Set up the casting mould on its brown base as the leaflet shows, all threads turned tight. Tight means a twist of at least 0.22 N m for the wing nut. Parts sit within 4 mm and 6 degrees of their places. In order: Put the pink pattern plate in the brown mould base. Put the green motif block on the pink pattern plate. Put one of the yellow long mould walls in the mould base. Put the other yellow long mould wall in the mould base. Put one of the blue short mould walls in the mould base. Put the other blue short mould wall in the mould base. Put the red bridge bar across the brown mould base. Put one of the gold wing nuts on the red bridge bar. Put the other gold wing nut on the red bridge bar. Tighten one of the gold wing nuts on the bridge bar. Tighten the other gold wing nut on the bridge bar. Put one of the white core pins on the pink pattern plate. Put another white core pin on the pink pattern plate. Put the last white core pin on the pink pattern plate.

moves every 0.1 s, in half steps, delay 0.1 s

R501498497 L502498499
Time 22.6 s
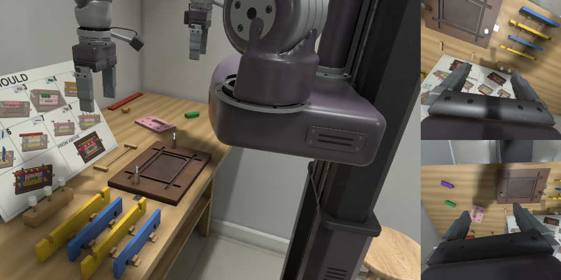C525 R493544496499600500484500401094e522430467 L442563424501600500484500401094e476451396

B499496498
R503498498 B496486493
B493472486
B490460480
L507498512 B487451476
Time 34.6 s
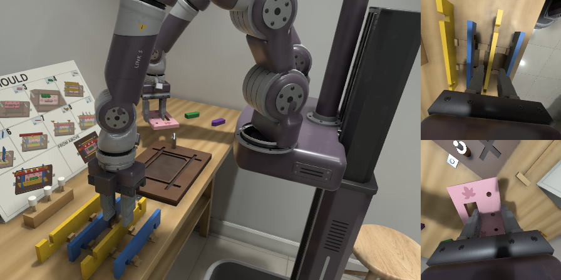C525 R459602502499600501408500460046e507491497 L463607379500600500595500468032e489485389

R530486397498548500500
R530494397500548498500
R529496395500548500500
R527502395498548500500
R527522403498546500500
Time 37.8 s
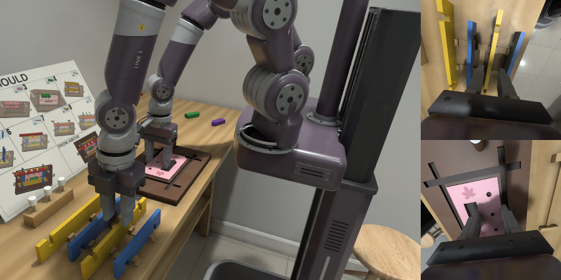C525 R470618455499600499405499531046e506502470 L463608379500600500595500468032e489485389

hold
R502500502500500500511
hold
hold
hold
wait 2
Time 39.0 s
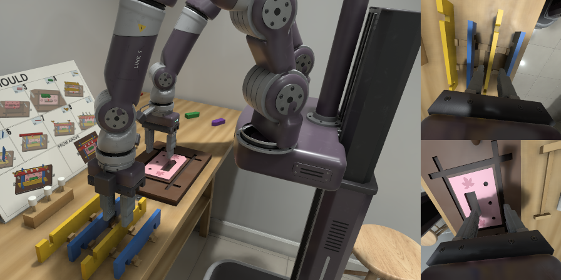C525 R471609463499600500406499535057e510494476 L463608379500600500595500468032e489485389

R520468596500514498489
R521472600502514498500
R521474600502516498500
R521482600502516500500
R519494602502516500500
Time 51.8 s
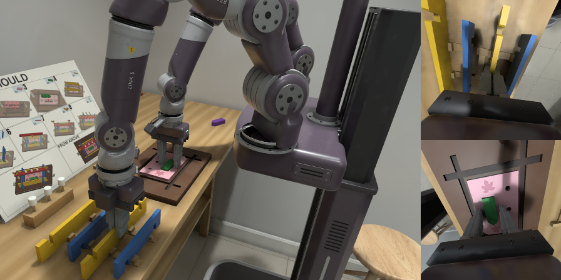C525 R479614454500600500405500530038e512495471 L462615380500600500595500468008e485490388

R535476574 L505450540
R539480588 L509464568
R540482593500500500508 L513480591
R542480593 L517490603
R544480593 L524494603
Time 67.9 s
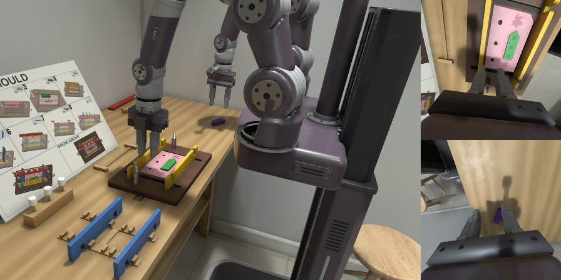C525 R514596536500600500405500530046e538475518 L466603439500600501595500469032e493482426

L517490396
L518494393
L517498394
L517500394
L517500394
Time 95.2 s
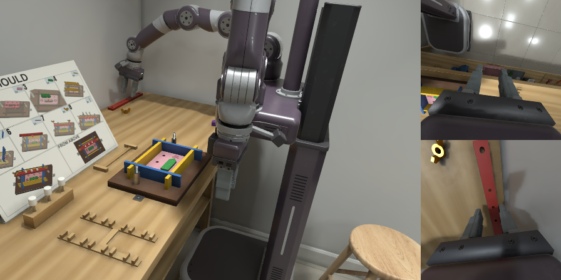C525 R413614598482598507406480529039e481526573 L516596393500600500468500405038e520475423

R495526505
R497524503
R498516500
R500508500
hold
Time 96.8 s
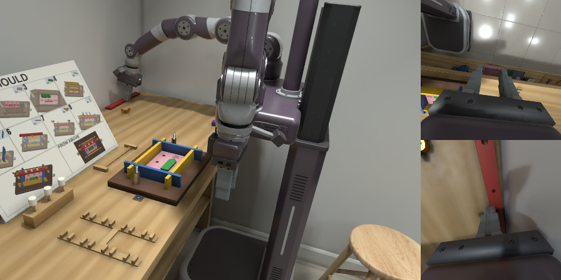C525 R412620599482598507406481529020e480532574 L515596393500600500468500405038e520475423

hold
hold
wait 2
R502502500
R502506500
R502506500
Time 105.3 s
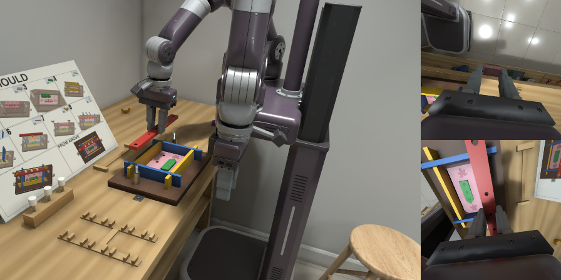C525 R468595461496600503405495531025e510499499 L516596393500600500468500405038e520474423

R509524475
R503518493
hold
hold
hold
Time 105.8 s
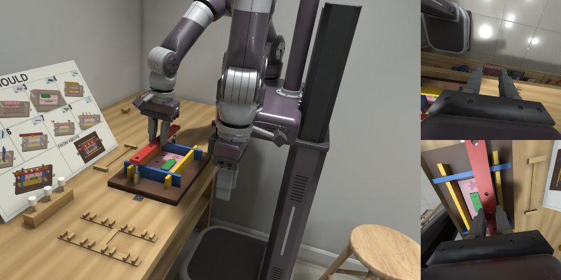C525 R469600456495600502405495531025e510502497 L516596393500600500468500405038e520474423

R500500502
hold
hold
hold
hold
hold
hold
R498498502
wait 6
R502508502500500502500
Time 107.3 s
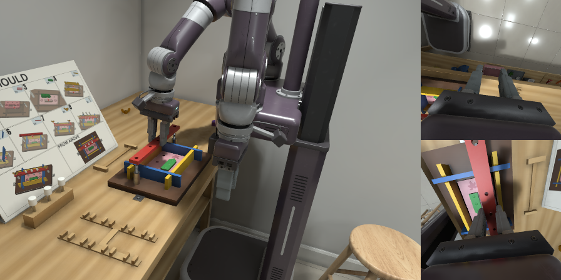C525 R469600456495600502405495531025e510502497 L516596393500600500468500405038e520474423

R502516500
R502514500
R500508502
R500506502
R500506502
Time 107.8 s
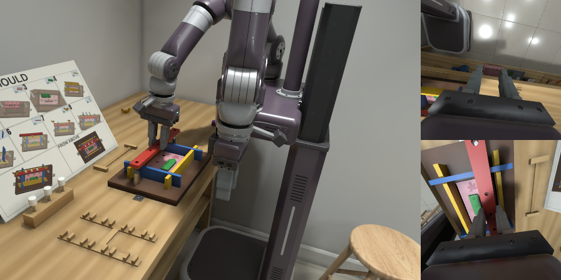C525 R469603455494600503405494531025e510505496 L516596393500600500468500405038e520474423

R500504502
hold
hold
hold
R500508502
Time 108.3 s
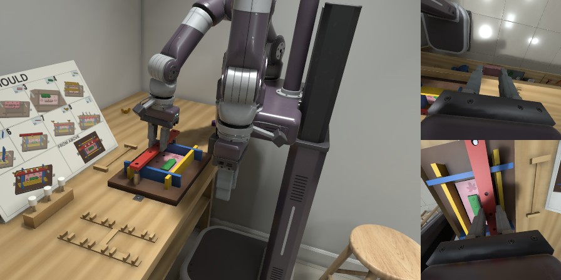C525 R469604455494600502405494531025e509505496 L516596393500600500468500405038e520474423

R500518502
R500518502
R500512502
R500506502
hold
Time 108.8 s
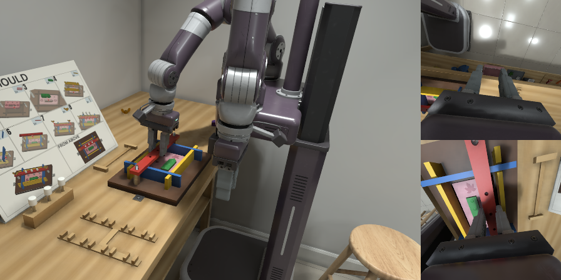C525 R469608455494600502405494531025e509507495 L516596393500600500468500405038e520474423

R500500502
R500500500500500500517
hold
R500500502
hold
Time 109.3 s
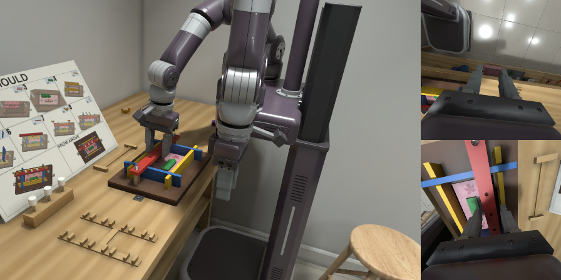C525 R469609455494600502405494531042e509508495 L516596393500600500468500405038e520474423

hold
hold
R502484516 L486486511500498500500
R502470536500500498500 L468474522500496500500
R500468564499500496500 L445476535498494500500
R501478586499500496500 L425486548500494500500
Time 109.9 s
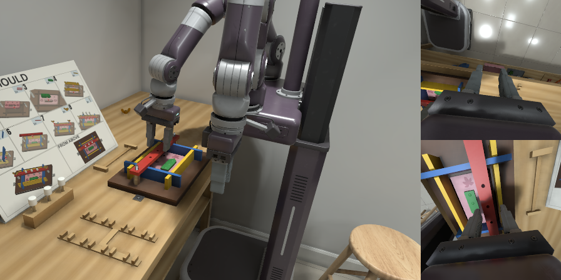C525 R469605461495600502405495531042e509504497 L511592396500600500470500405038e519473427

R502482600499500494500 L413490557500494502500
R502484606499500494496 L409492560500492502500
R502488608499500496500 L410492564500492502500
R502492606499500496500 L411492570501494504500
R502492608 L415492575503494503500
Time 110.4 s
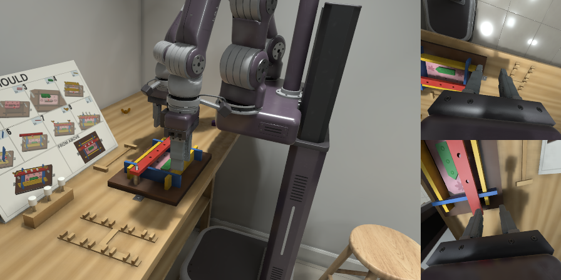C525 R469601491499600499405499531038e508490516 L485590414501600499477499403038e507470438

R502492608 L417494577
R502492608 L422494580503496503500
R502494608 L425492583503494503500
R502494608 L428492586502494502500
R502494608 L430492590502494502500
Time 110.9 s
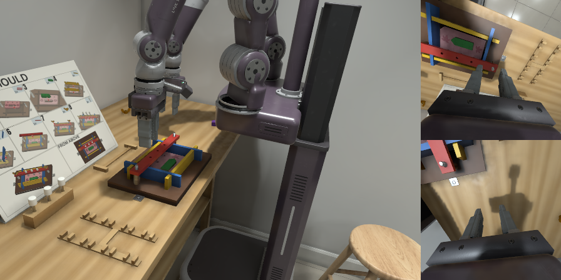C525 R469599520499600499405499531038e508484533 L464588436501600499482499402038e498471448

R500492609 L435492591503494503500
R502492608 L437494592503494503500
R502492608 L438492594502494502500
R502492606 L440492596502494502500
R500494607 L442492597502494502500
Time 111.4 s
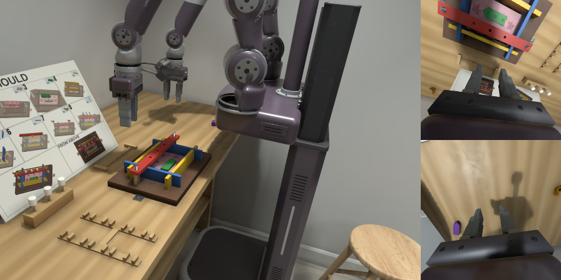C525 R469597549499600499405499531038e509482549 L447587461501600499488499401038e489473459

R502494606 L442490597502494502500
R502494596 L442490595502494502500
R500494582502500500500 L442490595502494502500
R499494560 L442490595502492502500
R501496539 L441490593502492502500
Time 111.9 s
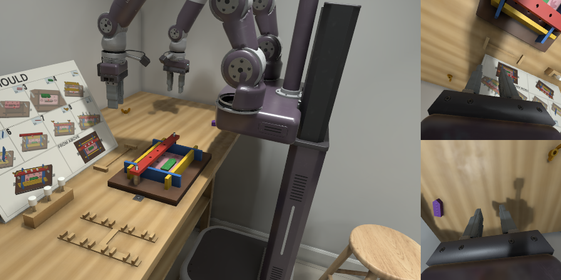C525 R469596573499600500405500531038e510482561 L431585487501600499494499400038e480479472

R502498518 L439490592502492502500
L439492592503490503500
L437500592505490505500
L436512589505490505500
L445542574503490505500
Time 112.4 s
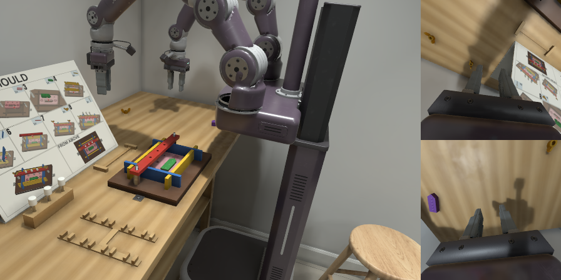C525 R469596575499600500405499531038e510482562 L414585512499600500503500400038e469492485

L454572560503492505500
L462590548503494503500
R502498500 L468594538503494503500
L475582526
L485566516503498503500
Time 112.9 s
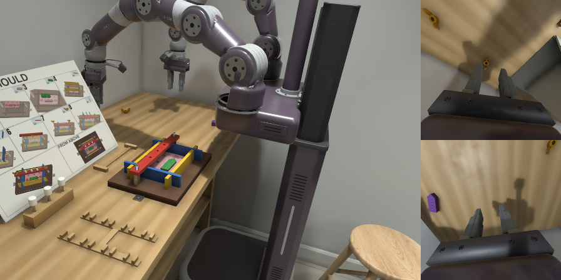C525 R469596576499600500405499531038e510482562 L405607524498600501509501400038e459515494

L495542507
L500522500
L500508498
hold
L502500500
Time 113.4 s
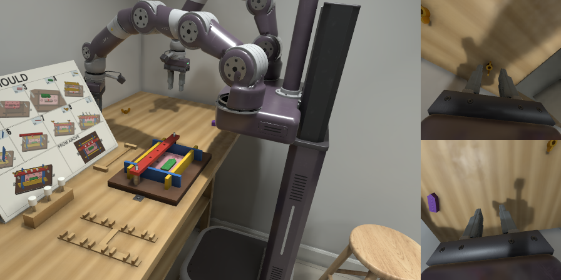C525 R469596575499600500405499531038e510482562 L404613525496600502510502400038e458520494

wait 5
R502498498 L502498498
hold
R502498498 L502498498
hold
hold
L496524501500498500492
L491546504502496502500
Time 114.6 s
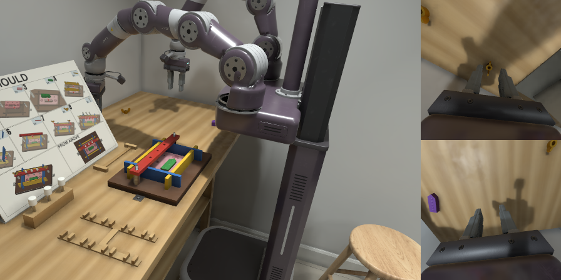C525 R469595575500600500405499531038e510482562 L404614525496600502510502401038e457522495

L492544502
L498528500
L502512500
hold
hold
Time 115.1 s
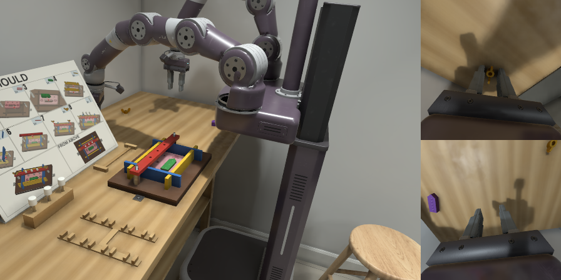C525 R469595575499600500405499531038e510482562 L402623526496600503511503401030e456528495

hold
L500498500500500500470
hold
hold
hold
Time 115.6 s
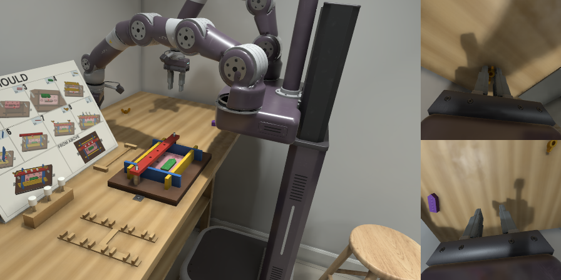C525 R469596575500600500405499531038e510482562 L402623526496600503511503401016e456528495

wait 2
L505484497
L508466492
L515446486498500498500
L524430478
L530414470
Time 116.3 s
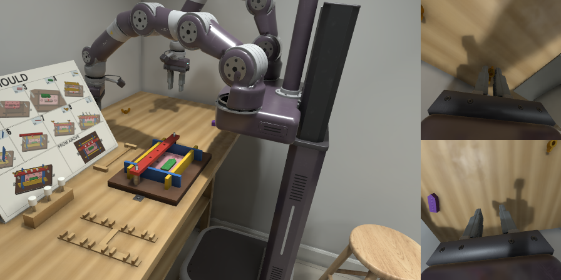C525 R469596575500600500405499531038e510482562 L405612523496600502511502401016e459516493

L535404465499500496500
L539402462497500495500
L542408458497500495500
L553436443
L565466427497500495500
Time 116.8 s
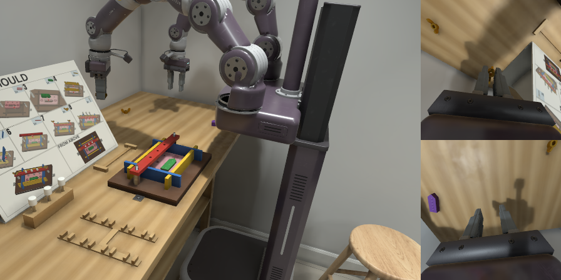C525 R469596575500600500405500531038e510482562 L416589512498600501511501401016e469493485

L571488418
L571498414
L570502410
L567502409
L563502408
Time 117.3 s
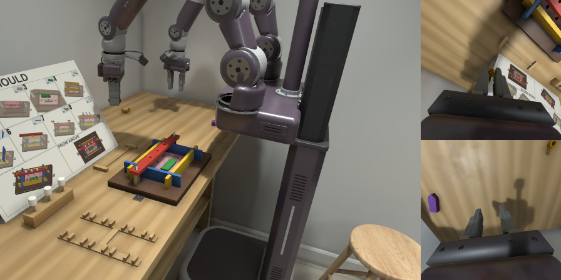C525 R469596575500600500405500531038e510482562 L434588489499600501511501401016e480480472

L560502406
L558502405
L556502403
L553502402498502500500
L551504400
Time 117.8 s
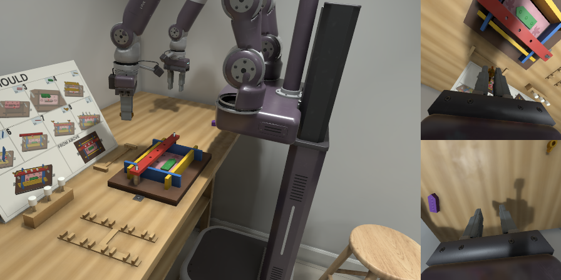C525 R469595575500600500405499531038e510482562 L448589463499600501511501401016e489474460

L547502401498500502500
L545502399498500502500
L542502398498500502500
L538504399498500502500
L529518421
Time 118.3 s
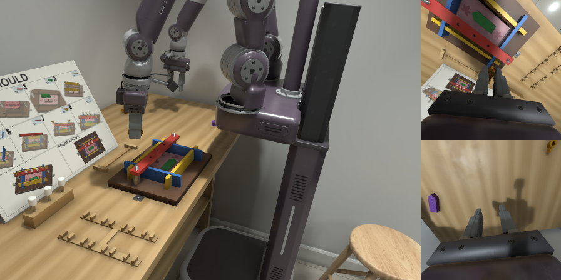C525 R469595575500600500405499531038e510482562 L458590438497600503510503401016e495473449

L517530449498500500500
L509528475
L504518491
hold
L502500500
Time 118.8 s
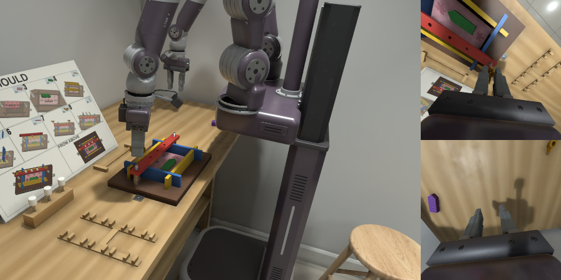C525 R469595575500600501405499531038e510483562 L462596429496600502510502401016e493476442

hold
hold
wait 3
L500518502500502502500e481510490
L497536503e468520485
L498534500
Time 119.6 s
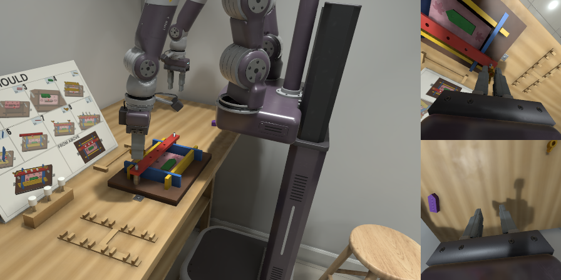C525 R469595575500600500405499531038e509482562 L461599429496600502509503400016e491477441

L500522500
L500510500500500500500
L500504500
L500502500
L500504502
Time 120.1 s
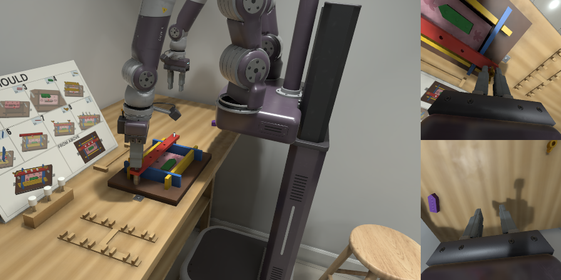C525 R469595575499600500405499531038e509482562 L461604429496600502509503400016e486481438

L502504502
L502506500
hold
hold
hold
L502502500
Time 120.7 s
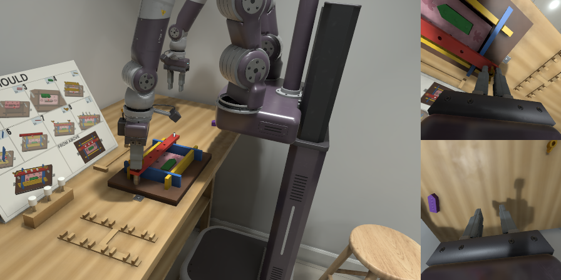C525 R469595575500600501405499531038e509482562 L461605429496600502509503400016e486482438

L502506500
hold
L502504500500500500531
hold
hold
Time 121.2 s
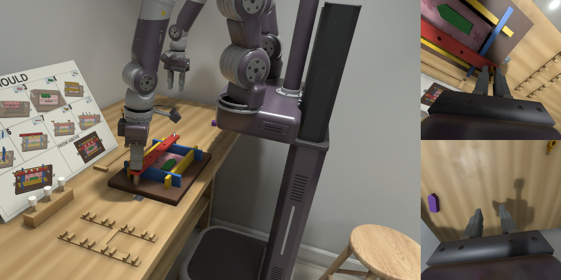C525 R469596575499600500405499531038e509482562 L461606429496600503509503400030e485483438

hold
L502496500
hold
hold
hold
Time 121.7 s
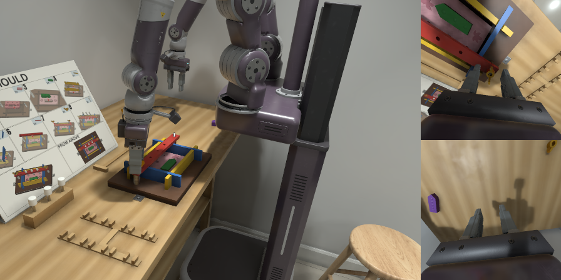C525 R469595575500600501405499531038e509482562 L461606429496600503509503400047e485483438

hold
hold
L502498502
hold
L502498502
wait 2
R491492496498484500500 L504478499
R476486493498466500500 L507456496
R465494492500448500500 L531454483
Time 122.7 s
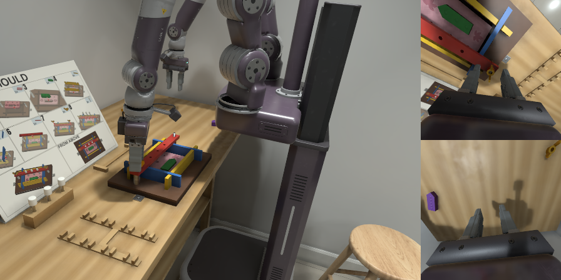C525 R467595574500600500403500523038e509482562 L461603429496600502509503400047e486481438

R454506488500434500500 L553462463498500498500
R447514485500426500500 L572478448497500497500
R443514486500422500500 L583492440499500494485
R443514484498422500500 L588496437499500494500
R443516484498420502500 L588496437497500495500
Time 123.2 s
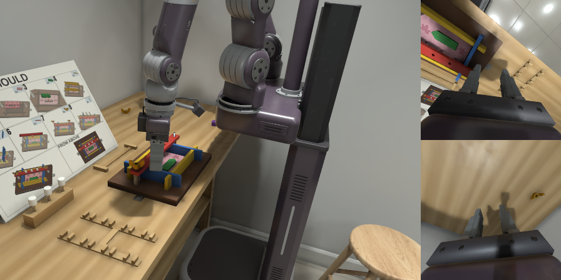C525 R452597570501600500412501452038e499490560 L479596415498600502509502400032e502474434

R443516486498420502500 L588498439
R443516486500420502500 L588498439497500497500
R443516486500422502500 L580498445
R443514486498422502500 L567498454
R443516486498420502500 L550498466
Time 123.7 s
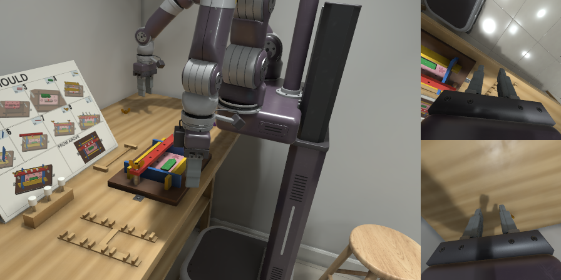C525 R436602566500600500469500405038e489501558 L500595399499600501509501400032e513474426

R442516487501420504500 L534498478
R442516487501422504500 L518498490
R445518486500424502500
R457526489500438502500
R470534495500456502500
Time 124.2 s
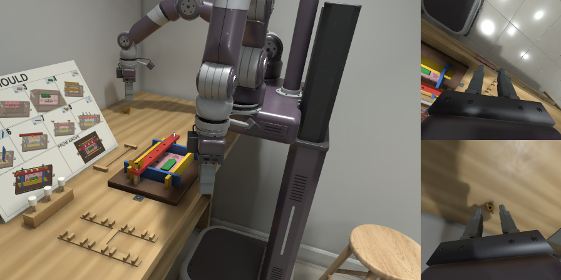C525 R422607563500600500534500406038e482512556 L504595396499600500509500400032e515475425

R483528498498476502500 L504498501
R496518499
R502508502500500502500
hold
hold
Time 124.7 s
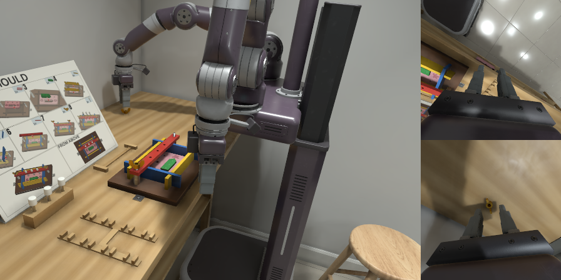C525 R419613562499600500548501412038e479520555 L505595396500600500509500400032e515475425

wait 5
R503496503
hold
R502498502
hold
hold
R505520505500490500500
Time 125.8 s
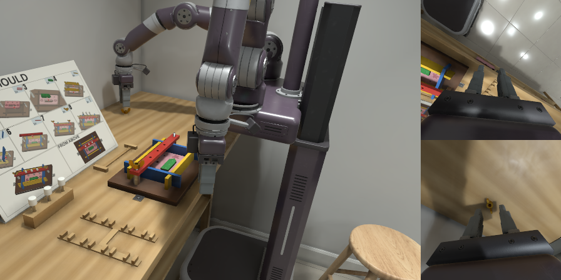C525 R419613562499600500548501412038e479520555 L505595396500600500509500400032e515475425

R508540508500482498500
R508540506500486498500
R505526503
R502512502
hold
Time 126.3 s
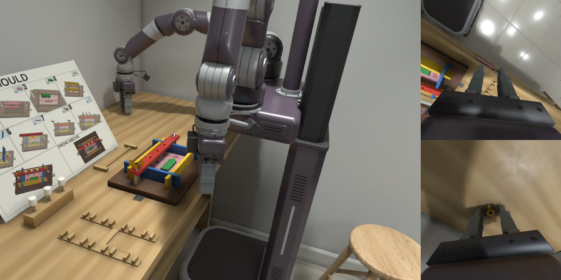C525 R420621563500600500556500417038e478526556 L504595396500600500509500400032e515475425

hold
R502500502500500500462
hold
hold
hold
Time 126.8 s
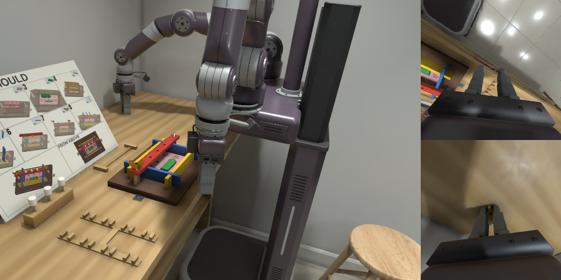C525 R420621563500600500556500417016e478526556 L505595396500600500509500400032e515475425

hold
hold
R502486500
R502478500
R502482502
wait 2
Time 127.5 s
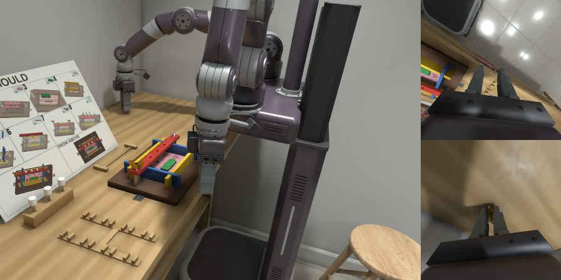C525 R420618563500600500556500417016e478524556 L505595396500600500509500400032e515475425

hold
B498504500
B491514500
B483527500
B477537500
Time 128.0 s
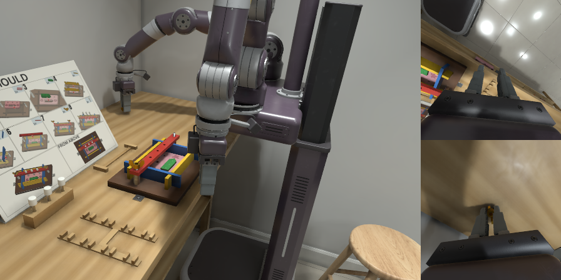C525 R421619558500600499556499417016e480524549 L506595391500600499509500400032e517475418

B475540500
B478534501
B486522501
R500504510498500500500
hold
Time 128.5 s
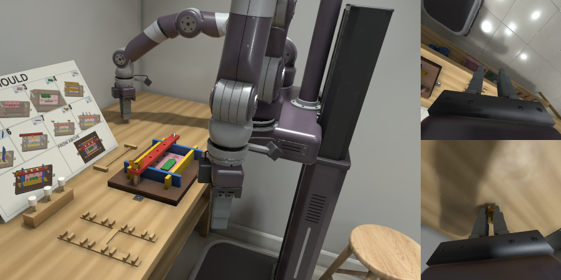C525 R426618538499600501556501417016e484524533 L511596371499600501509501400032e521474402

hold
hold
hold
hold
hold
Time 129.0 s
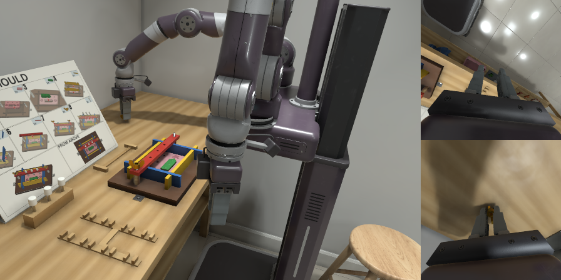C525 R425618539500600500556500417016e484524533 L511595372500600500509500400032e521475402

hold
R507488496500494500500
R515474486500486500500
R530468471500470500500
R546468457500456498500
